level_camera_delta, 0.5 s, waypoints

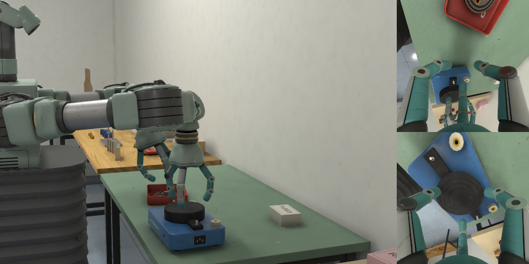R -29 384 1295, 0 100 0, 74 0 -68, 91, tips 0 -55 146, 46 27 146, -45 26 146. L -106 364 1485, 34 94 -4, 50 -14 85, 50, tips 0 33 146, 29 -17 147, -29 -17 147. Base. Camera 489, 0 16 99, 100 0 0

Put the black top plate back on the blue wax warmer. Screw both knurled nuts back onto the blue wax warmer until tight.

R538502469500534500466t500516500i484490500m515491500 L531504469501500515499t500500500i499500500m501500500 B500500500
